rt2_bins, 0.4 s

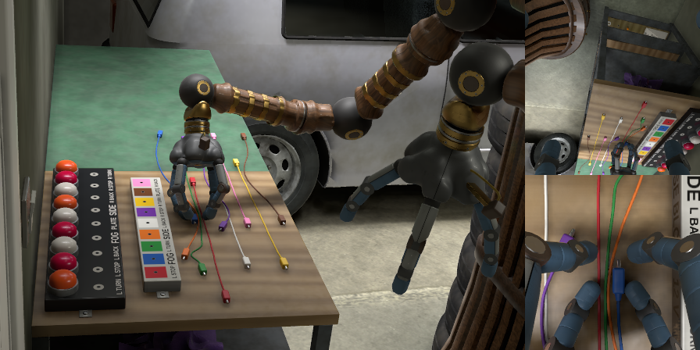R 617 -282 27, 1 53 -85, 71 -60 -37, 47, tips 0 -34 179, 34 0 178, 1 32 178, -32 -1 178. L 394 367 322, 5 -20 -98, 53 83 -15, 195, tips 0 110 179, 110 0 179, 0 -110 179, -110 0 179. Base. Camera 891 1336 885, -23 -88 -42, -97 21 10

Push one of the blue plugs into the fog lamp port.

0 128 128 130 128 128 128 189 128 128 128 128 128 128 127 130 128 126 129 129 128 128 128 128 128 128 0 128 128 128 128 128 128 128 128 128 128 128 128 128 128 128
